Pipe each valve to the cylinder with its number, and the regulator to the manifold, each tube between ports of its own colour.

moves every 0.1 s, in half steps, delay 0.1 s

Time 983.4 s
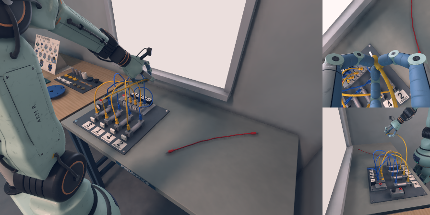C537 R484586421555573541484557420010t500487631i512506632m488505631e435502319

R493498507
hold
Ri487497491
hold
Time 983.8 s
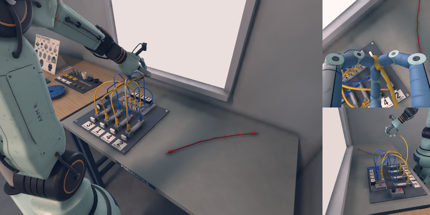C537 R481585424554572543493555417010t500487631i512506632m488505631e435502319

R500500500 B501502500
B503507500
B506514500
Rt500500501 B508520500
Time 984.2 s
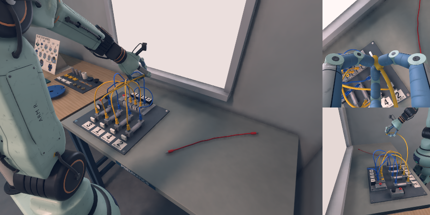C537 R481585425554572543492555417010t500487631i512506632m488505631e434502320

B510526500
B512530501
B514533501
B515534500
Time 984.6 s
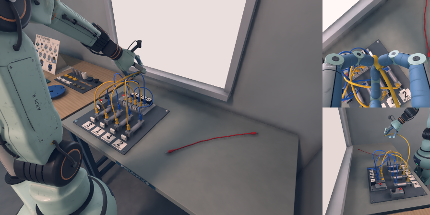C537 R474585434554572543492555417010t500487631i512506632m488505631e428502330

Ri487498491 B515534500
Rm513500492 B513532500
B512531500
Ri488498492 B511527500
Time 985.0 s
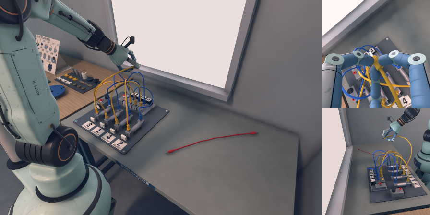C537 R465585449554572543493555417010t500487632i512506632m488506631e419502344

B510522501
B507517501
B505511500
B502505500
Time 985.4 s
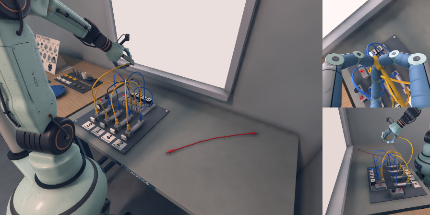C537 R459585458554572543493555417010t500487632i512506632m488506631e413502353

Rm512499493
hold
hold
Ri487498491
